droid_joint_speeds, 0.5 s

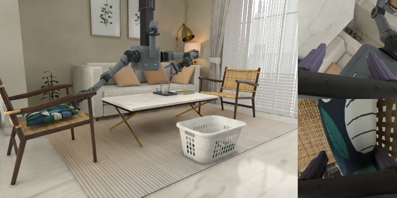R joints -25 41 40 60 13 -37 -28, 136 -953 418, -4 -88 -47, 2 47 -88, 94. L joints 96 37 -97 106 -56 64 -37, 327 33 708, -73 -52 -44, -14 -52 85, 94. Torso joints 18. Base. Camera 1942 -1420 815, -79 59 -18, 60 80 1

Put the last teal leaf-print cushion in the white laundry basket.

[0.04, 0.03, 0.00, -0.08, -0.03, 0.04, 0.01, 0.43, 0.00, 0.00, 0.00, 0.00, 0.00, 0.00, 0.00, 0.00, 0.000, 0.000, 0.000, 0.000]
